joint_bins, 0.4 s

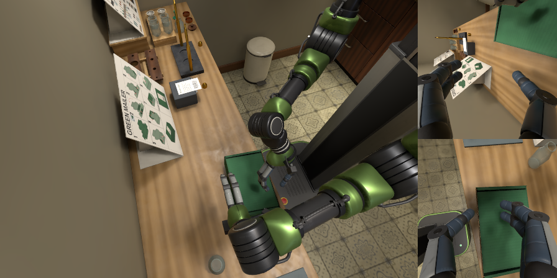R joints -37 6 82 40 -95 29, 392 153 920, 20 51 -84, 98 -8 18, 45, tips 0 -32 146, 12 30 146, -12 30 147. L joints 10 17 79 16 -100 -100, 556 158 1003, -5 -83 -56, 2 56 -83, 90, tips 0 54 145, 12 -53 147, -12 -53 147. Torso joints 795. Base. Camera 629 297 1619, -9 -47 -88, -97 25 -4

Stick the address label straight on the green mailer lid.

131 123 135 123 127 125 78 128 132 128 128 125 129 128 124 128 128 128 129 128 128 128 182 128 128 128 128 128 128 128 128 128 128 128 128 128
